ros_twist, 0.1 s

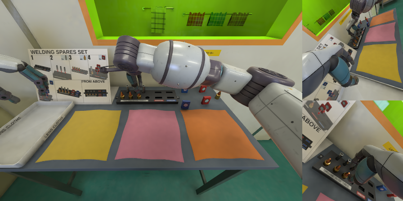R 749 75 94, 11 -12 -99, 99 6 10, 31, tips 21 32 153, 30 84 154, 6 83 154. L 567 447 182, 0 0 -100, -66 75 0, 50, tips 21 -23 153, 30 -93 155, 5 -93 154. Base. Head 0 40. Camera 274 0 399, 76 0 -64, 0 -100 0

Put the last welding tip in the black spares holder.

right_twist: {linear: {x: 0.006, y: -0.168, z: 0.071}, angular: {x: 0.00, y: 0.00, z: 0.00}}
right_gripper: {position: 0.031}
right_thumb: {thumb_x: 0.000, thumb_y: 0.000, thumb_z: 0.000}
right_index: {index_x: 0.000, index_y: 0.000, index_z: 0.000}
right_middle: {middle_x: 0.000, middle_y: 0.000, middle_z: 0.000}
left_twist: {linear: {x: 0.000, y: 0.000, z: 0.000}, angular: {x: 0.00, y: 0.00, z: 0.00}}
left_gripper: {position: 0.050}
left_thumb: {thumb_x: 0.000, thumb_y: 0.000, thumb_z: 0.000}
left_index: {index_x: 0.000, index_y: 0.000, index_z: 0.000}
left_middle: {middle_x: 0.000, middle_y: 0.000, middle_z: 0.000}
cmd_vel: {linear: {x: 0.000, y: 0.000}, angular: {z: 0.00}}
head: {pan: 0.00, tilt: 0.00}
